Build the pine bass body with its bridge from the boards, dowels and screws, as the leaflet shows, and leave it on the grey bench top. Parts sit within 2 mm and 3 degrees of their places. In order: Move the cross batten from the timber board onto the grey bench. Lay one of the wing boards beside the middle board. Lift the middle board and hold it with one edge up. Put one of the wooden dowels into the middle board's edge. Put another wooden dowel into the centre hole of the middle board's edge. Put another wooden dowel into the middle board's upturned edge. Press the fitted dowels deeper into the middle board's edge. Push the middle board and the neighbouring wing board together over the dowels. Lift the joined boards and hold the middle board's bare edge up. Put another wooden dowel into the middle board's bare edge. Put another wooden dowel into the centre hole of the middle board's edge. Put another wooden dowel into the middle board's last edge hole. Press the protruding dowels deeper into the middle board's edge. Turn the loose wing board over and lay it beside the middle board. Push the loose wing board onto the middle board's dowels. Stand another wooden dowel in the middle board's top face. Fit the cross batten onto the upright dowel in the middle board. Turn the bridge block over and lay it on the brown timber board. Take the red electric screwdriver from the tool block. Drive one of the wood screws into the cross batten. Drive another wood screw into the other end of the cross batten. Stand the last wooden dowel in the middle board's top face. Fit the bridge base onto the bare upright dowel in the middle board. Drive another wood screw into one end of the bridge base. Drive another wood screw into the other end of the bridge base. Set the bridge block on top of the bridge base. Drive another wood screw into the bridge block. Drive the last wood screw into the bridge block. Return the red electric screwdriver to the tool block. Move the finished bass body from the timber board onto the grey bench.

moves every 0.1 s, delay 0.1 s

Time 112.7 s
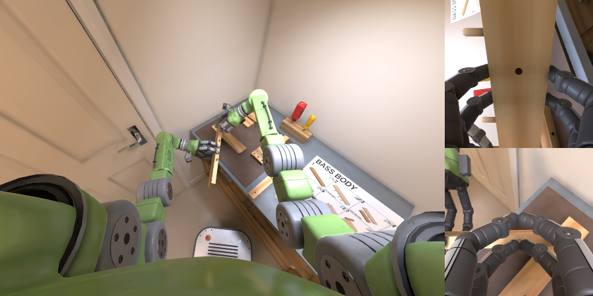C556 R494651385434575506509500600000t519494647i518506647m482507646r482494646e543598304 L488667353594532491468595501056t519536645i518464646m482465647r482537645e443623285

R504488496
R504487493
R503489488t500503498m500497499
R500493478i500495497e501510484
R498497469499499500500e500515475
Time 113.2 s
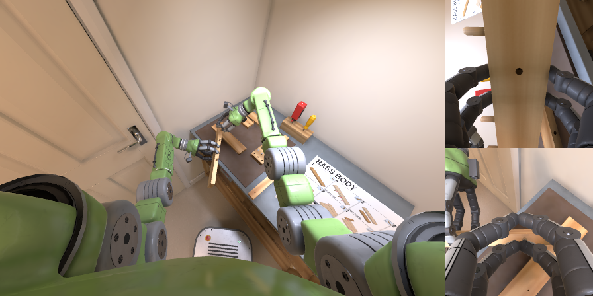C556 R496647382434575506510500600000t519493647i518506647m482507646r482494645e544598301 L488666353595532491469595503056t519536645i518464646m482464647r482536646e443623285

R496499465
R496499467i500495498r500503499
R497502478 Li501546481m501545482r501454480
R498504490 Li501546481m501545482r501454480
R498506497t500503499i500495498 Li501546481m501545481r501454480
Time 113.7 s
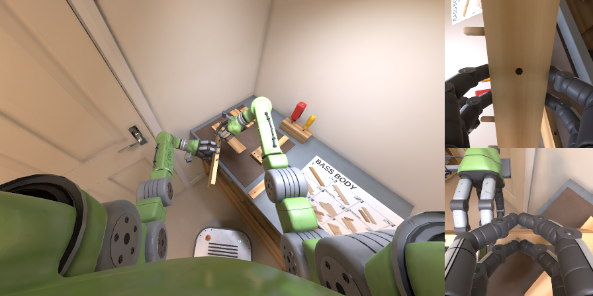C556 R494647368434575506509501600000t519494646i518506647m482507646r482494646e544605288 L488666353595532491469595503056t519536645i518464646m482464647r482536645e443623286

R498508499 Lt499469490i501546481m501545481r501454480
R497508499 Li501546481m501545481r501454480
R497508498 Li501546481m501545482r501453480
R497508497i500496498m500498499 Li501546481m501545482r501453480
Rt500502498r500502499 Lt500468490i501546481m501544482r501453480
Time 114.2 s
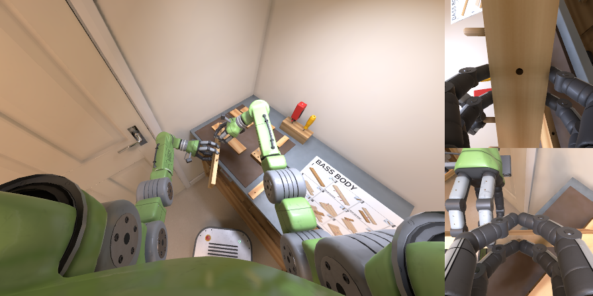C556 R493651368434575505509501600000t519493646i518506647m482506645r482494646e543606287 L488667353594532491468595501056t518536645i518464646m482465646r482537645e443623286

R501498497 Li501546481m501544482r501453480
R504490496 Li501545482m501544483r501453481
R504488492m500498499 Li501545481m501544482r501453480
R502489485t500503499m500498499 Li501546481m501545482r501453480
R499494472 Li501546481m501545482r501453480
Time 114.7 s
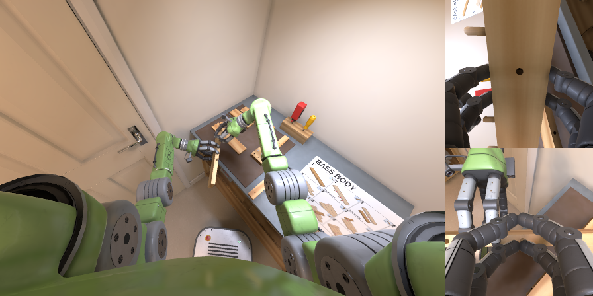C556 R494648366434575505509501600000t519493646i518506646m482507645r482494645e544606286 L488667353594532491469595502056t518536645i518464646m482465646r482537645e443623286

R497497460 Li501546481m501545482r501453480
R496498454 Li501546481m501545482r501453480
R495498454e502511461 Li501546481m501545482r501453480
R495499459 Li501546481m501545482r501453480
R496500466t500502499 Li501546481m501545482r501453480
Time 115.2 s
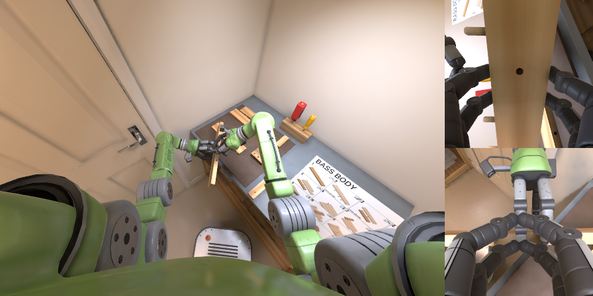C556 R492646345434575506510500600000t519493646i518506646m482507645r482494645e545610268 L488666353595531491469595503056t518536645i518464646m482465646r482537645e443623286

R497502479m500497499 Li501546481m501545482r501453480
R498505491 Li501546481m501545482r501453480
R498507497r500503499 Li501546481m501545482r501453480
R498508499 Li501546481m501545482r501453480
R497508499 Li501546481m501545482r501453480
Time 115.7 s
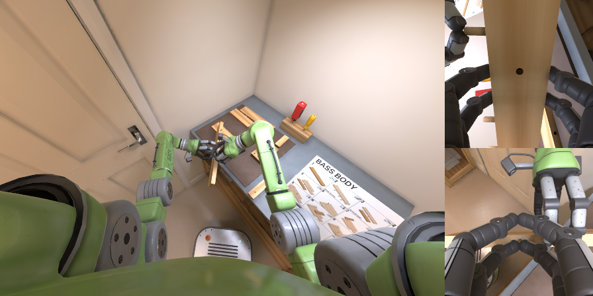C556 R490648338434575505509501600000t519493646i518506646m482507645r482494645e546612259 L488666353594532491468595503056t518536645i518464646m482465646r482537645e443623286

R497508498 Li501545482m501545482r501453481
R498508498r500503499
R498507498r500503499 Li501544482m501544482r501453480
Rm500499500r500503499
R499504499 Li501543482m501544482r501453481
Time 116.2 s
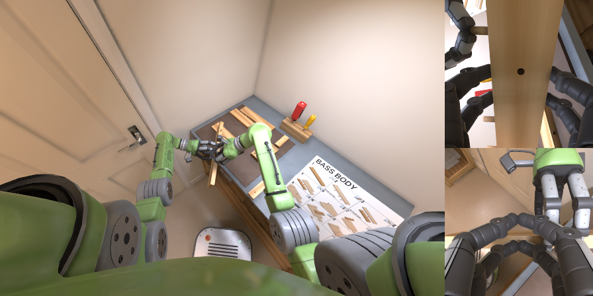C556 R489651338434575505509501600000t519493646i518506646m482505645r482493645e545613259 L488667353594532491468595504056t518538646i518466646m482465646r482537645e443623286

hold
Re500515501
Rm500501500e500516501
Rr500503499
hold
hold
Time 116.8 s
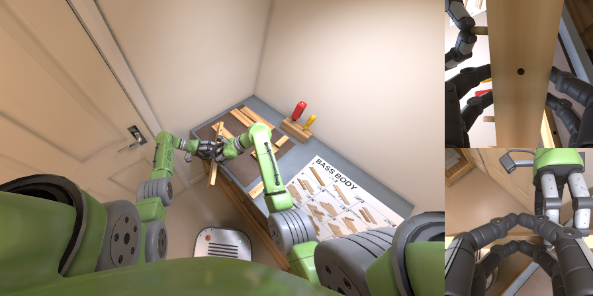C556 R489651338434575505509501600000t519493646i518506646m482505644r482493645e545615260 L488667353594532491468595504056t518538646i518465646m482465646r482537646e443623286

R501500498 L498496499499499504500
R502496498 L495496499500499509500
R504490498r500502500 L491496500501500514500
R506484498 L488498499501500517500
R507478499e501496503 L486498500501500519500
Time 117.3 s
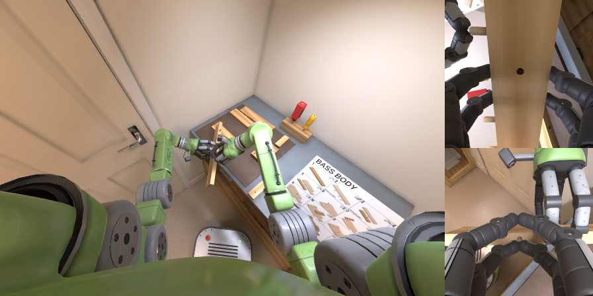C556 R490649338434575505509501600000t519493646i518506646m482507645r482494645e545615260 L485666353590543492457590505056t518537646i518465646m482465646r482537646e444622284

R507479498t500498501i500501501m500504502r500496502e501498504 L486498500501500519500
R505486499t500501501m500501502r500499502 L486498500502500519500
Rm500500501r500500501 L487498500502500519500
Ri500499500m500497500r500502500 L487497500502500519500
Rt500505497i500491496m500493496r500507496 L487498500502500519500
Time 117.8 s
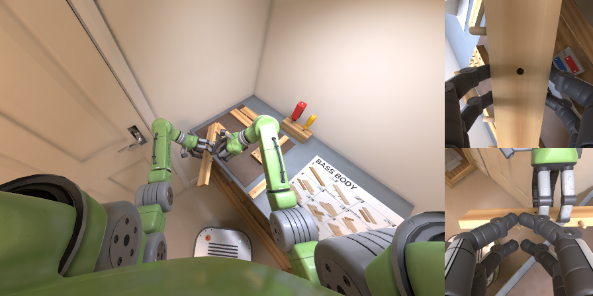C556 R493641338434575505509501600000t519493647i518507647m482509647r482492647e546613261 L477667354570572494429570506056t518537646i518465646m482465646r482537646e446620281

Rt500517489i500473484m500476485r500524485 L487498500502500519500
Rt500527481i500461470m500463472r500537472 L488499499502500519500
Rt500522486i500468477m500470480r500530480 L487498500502500520500
Rt500514492i500477486m500480488r500521488 L487499500502500520500
Rt500507496i500487493m500490495r500511495 L488499500502501519500
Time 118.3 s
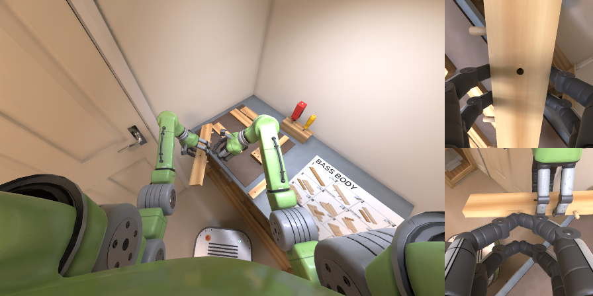C556 R493641338434575505509501600000t519495645i518505646m482505644r482495644e546613261 L469667355540592497409540508056t518537646i518465646m482465646r482537646e449618280

Rt500499499i500497498m500500499r500501499 L488499499502501518500
Rt500499499i500499499m500501500r500499500 L489498500502500517500
Rt500499499i500499499 L490499500502500515500
L493499499501500512500
Rt500501500 L495499499501500509500
